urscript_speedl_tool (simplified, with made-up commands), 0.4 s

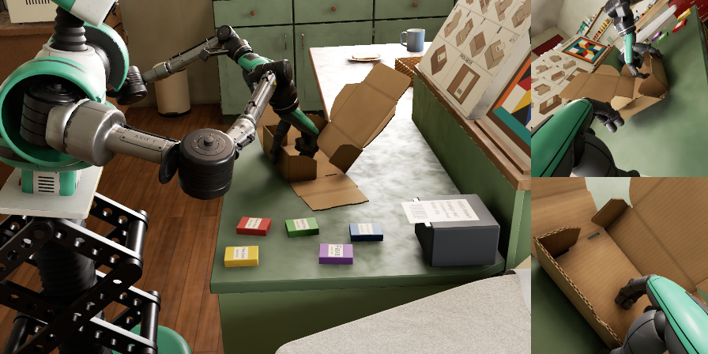R 28 541 1270, -25 96 -13, 81 28 51, 62, tips 15 5 124, 23 83 124, 6 82 124, -10 40 65, -21 40 58. L -26 485 1578, 30 92 -24, -50 37 79, 62, tips 15 -7 125, 23 -85 125, 6 -83 126, -10 -40 66, -22 -39 60. Base. Camera 567, -2 42 91, 100 5 0

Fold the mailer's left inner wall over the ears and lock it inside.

right: speedl(in_tool([0.000, 0.000, 0.000, 0.00, 0.00, 0.00]), a=5)
right: rq_move(78)
right: set_thumb([0.000, 0.000, 0.000])
right: set_index([0.000, 0.000, 0.000])
right: set_middle([0.000, 0.000, 0.000])
right: set_ring([0.000, 0.000, 0.000])
right: set_little([0.000, 0.000, 0.000])
left: speedl(in_tool([0.010, 0.008, 0.030, 0.02, -0.03, 0.01]), a=5)
left: rq_move(126)
left: set_thumb([0.000, -0.014, 0.000])
left: set_index([0.000, 0.016, 0.000])
left: set_middle([0.000, 0.015, 0.000])
left: set_ring([0.000, 0.000, 0.000])
left: set_little([0.000, 0.000, 0.000])
set_base([0.000, 0.000, 0.000])
